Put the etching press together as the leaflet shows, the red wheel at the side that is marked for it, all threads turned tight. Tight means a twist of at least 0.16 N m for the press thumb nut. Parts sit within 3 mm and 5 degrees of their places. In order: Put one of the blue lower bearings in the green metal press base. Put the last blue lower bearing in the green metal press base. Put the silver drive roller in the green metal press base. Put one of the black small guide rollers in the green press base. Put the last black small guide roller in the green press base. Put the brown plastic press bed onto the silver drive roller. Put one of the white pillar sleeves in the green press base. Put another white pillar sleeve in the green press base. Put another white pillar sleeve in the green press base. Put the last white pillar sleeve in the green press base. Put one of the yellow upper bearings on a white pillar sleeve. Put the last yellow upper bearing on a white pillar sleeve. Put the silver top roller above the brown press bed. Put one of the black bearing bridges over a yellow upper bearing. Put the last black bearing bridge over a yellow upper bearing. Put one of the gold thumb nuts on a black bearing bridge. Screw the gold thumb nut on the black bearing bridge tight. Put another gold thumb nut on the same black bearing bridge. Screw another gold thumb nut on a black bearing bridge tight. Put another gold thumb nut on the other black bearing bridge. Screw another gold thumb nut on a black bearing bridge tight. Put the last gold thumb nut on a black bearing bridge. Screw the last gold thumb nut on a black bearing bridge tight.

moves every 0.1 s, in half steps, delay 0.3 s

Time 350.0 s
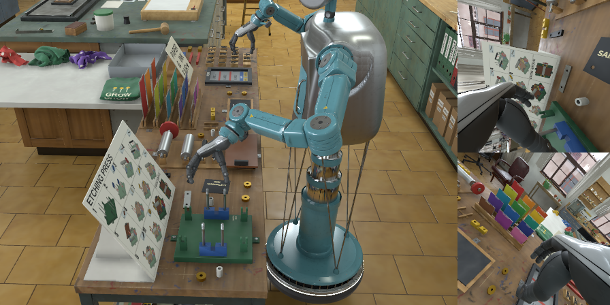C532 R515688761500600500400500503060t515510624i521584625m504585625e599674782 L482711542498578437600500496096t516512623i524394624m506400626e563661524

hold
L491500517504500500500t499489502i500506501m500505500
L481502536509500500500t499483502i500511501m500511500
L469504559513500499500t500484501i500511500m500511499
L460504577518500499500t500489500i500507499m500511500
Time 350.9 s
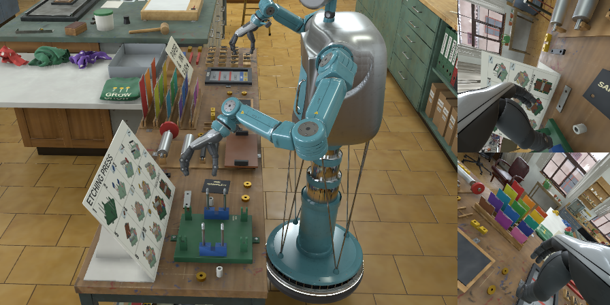C532 R515688761500600500400500503060t515510624i521584625m504585625e599674782 L474713559498586449600500496069t515493625i524409625m507410626e552671532

L446508608525500500500t500499500m500505500
L445508606525500500500m500505500e442518573
L445508606525500500500t500497500i500501500m500502500
L445506606525500500500t501486499i500506500m500506499
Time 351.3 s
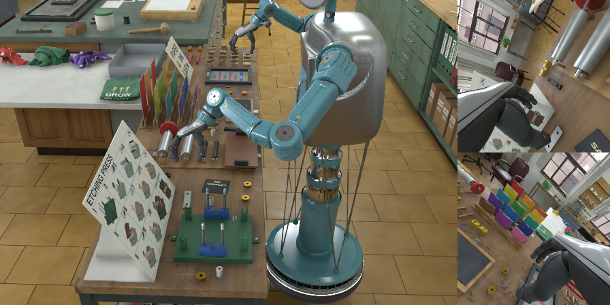C532 R515688761500600500400500503060t515510624i521584625m504585625e599674782 L463714580499593463600499496061t515489625i524413626m507413625e541678543

L446508608525500500500t500499500i500501500m500502500
L446508605523500501500t500504500i500501500m500499500
L450508599523500501500
L455506587522500502500t500504500
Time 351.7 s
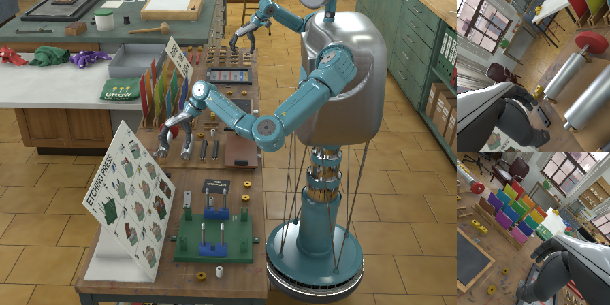C532 R515688761500600500400500503060t515510624i521584625m504585625e599674782 L452716603501598481600499496049t516482624i524417625m507419625e529681560

L465504565516500500500
L476502543510500501500
L489502522505500502500
L497502506
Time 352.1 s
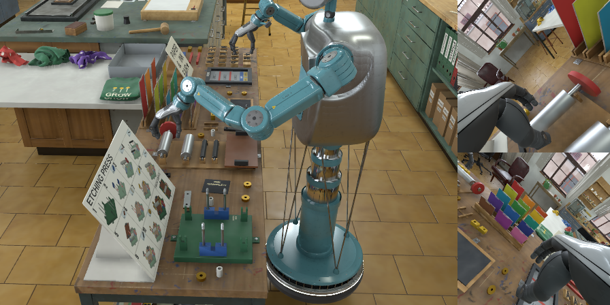C532 R515688761500600500400500503060t515510624i521584625m504585625e599674782 L441718626501600498600499496057t515489625i524417625m507417625e521681580

hold
hold
hold
hold
